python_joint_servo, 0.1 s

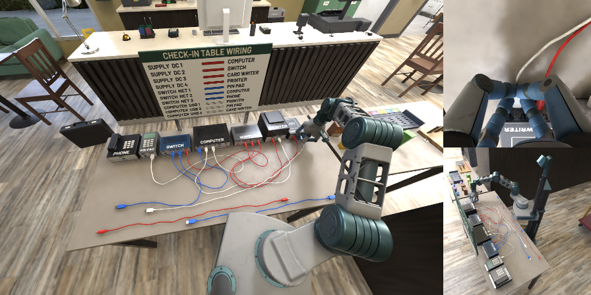R joints 54 -53 52 66 -5 56 -68, 678 -129 38, 9 5 -99, 33 94 8, 10, tips 0 -9 152, 8 0 152, 0 19 159, -19 0 160. Torso joints 576. Base. Head 16 54. Camera 10 183 719, 57 16 -81, 28 -96 0
arm.servo_j([0.948, -0.920, 0.905, 1.158, -0.093, 0.985, -1.181])
arm.gripper.move(0.010)
arm.move_thumb(0.000, -0.009, 0.152)
arm.move_index(0.008, 0.000, 0.152)
arm.move_middle(0.000, 0.019, 0.159)
arm.move_ring(-0.019, 0.000, 0.160)
torso.move(0.576)
base.move(0.000, 0.000, 0.000)
head.move(0.279, 0.941)

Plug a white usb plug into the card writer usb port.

arm.servo_j([0.948, -0.922, 0.908, 1.156, -0.103, 0.958, -1.171])
arm.gripper.move(0.000)
arm.move_thumb(0.000, 0.002, 0.145)
arm.move_index(-0.013, 0.000, 0.137)
arm.move_middle(0.000, -0.020, 0.132)
arm.move_ring(0.022, 0.000, 0.132)
